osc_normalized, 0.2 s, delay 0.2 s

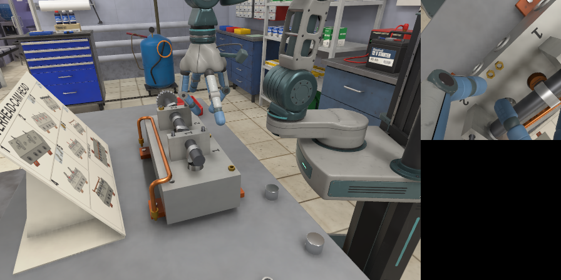R 454 111 175, 1 0 -100, 93 37 1, 20, tips 0 -20 158, 124 0 138, 0 19 158, -124 0 138. Base. Camera 386 738 413, 8 -88 -47, -100 -8 -3

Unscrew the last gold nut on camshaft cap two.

[0.118, -0.032, 0.013, 0.002, -0.004, -0.419, 0.74, 0.000, 0.000, 0.000, 0.000, 0.000, 0.000, 0.000, 0.000, 0.000, 0.000, 0.000, 0.000, 0.000, 0.000, 0.000]
